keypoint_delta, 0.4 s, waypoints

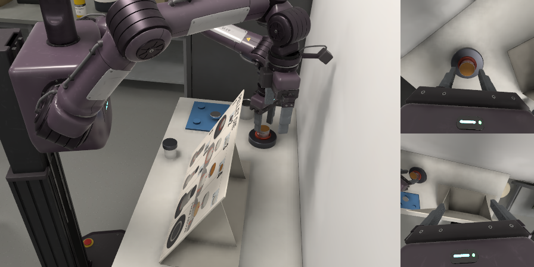R 177 507 748, 0 100 0, 11 0 -99, 110. L 215 761 1057, 0 100 0, -72 0 -69, 54. Base. Camera 830, 0 60 80, 100 0 0

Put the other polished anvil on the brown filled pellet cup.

R500500500501501501501501501 L450490540500500500500500500 B500500500
